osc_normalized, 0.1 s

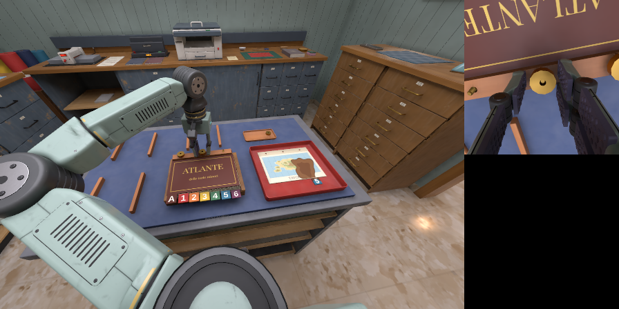R 673 30 950, 0 0 -100, 20 98 0, 33. Base. Camera 236 -13 1350, 70 -11 -71, -16 -99 0

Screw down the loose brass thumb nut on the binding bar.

[0.000, 0.000, 0.000, 0.001, 0.000, 0.255, 0.45, 0.000, 0.000, 0.000]
